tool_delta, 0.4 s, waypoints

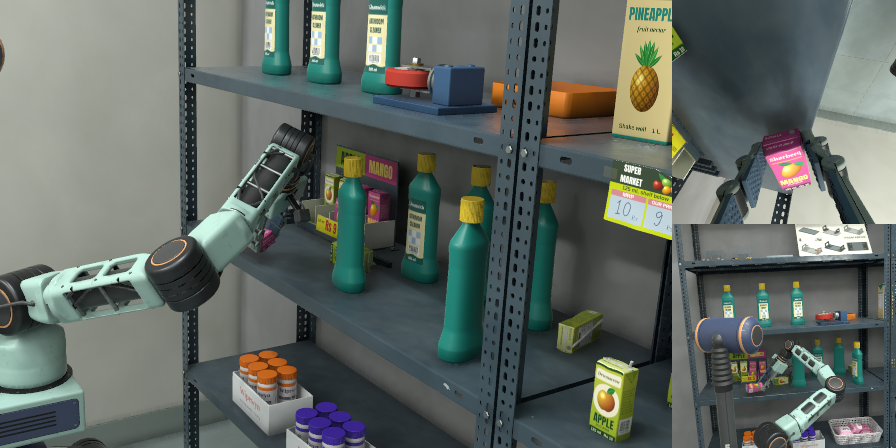R -131 474 1696, -21 77 60, -62 37 -69, 45. Base. Camera 532, 1 25 97, 100 -3 0

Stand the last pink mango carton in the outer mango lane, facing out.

R502473486516526460498 B500500500
